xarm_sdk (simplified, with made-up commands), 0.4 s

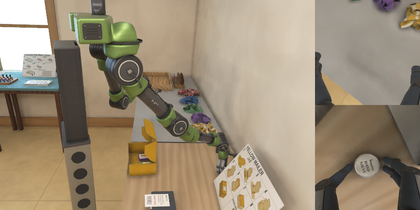R 695 -159 838, 6 -8 -99, -80 -60 0, 70, tips 0 -44 145, 12 43 147, -12 43 146. L 534 515 997, 46 15 -88, 15 -98 -9, 126, tips 0 103 127, 12 -100 130, -12 -103 128. Base. Camera -129 -1091 1739, 35 85 -39, 93 -37 3
right.set_servo_cartesian([694.8, -158.9, 837.8, 179.8, -5.8, -53.4])
right.set_gripper_position(472)
right.move_thumb(0.0, -43.9, 145.3)
right.move_index(11.5, 43.4, 147.0)
right.move_middle(-11.5, 42.8, 146.4)
left.set_servo_cartesian([533.8, 514.9, 997.1, -174.4, -28.1, 6.0])
left.set_gripper_position(850)
left.move_thumb(0.0, 102.7, 126.9)
left.move_index(11.5, -100.3, 129.9)
left.move_middle(-11.5, -102.5, 128.4)
base.move(0.0, 0.0, 0.0)

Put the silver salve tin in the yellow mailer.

right.set_servo_cartesian([694.5, -158.7, 837.1, 179.9, -5.8, -53.5])
right.set_gripper_position(370)
right.move_thumb(0.0, -35.2, 145.4)
right.move_index(11.5, 35.4, 146.3)
right.move_middle(-11.5, 36.0, 146.4)
left.set_servo_cartesian([533.6, 515.0, 997.2, -174.3, -28.1, 6.0])
left.move_thumb(0.0, 102.4, 126.3)
left.move_index(11.5, -102.9, 128.5)
left.move_middle(-11.5, -102.2, 127.8)
base.move(0.0, 0.1, 0.0)
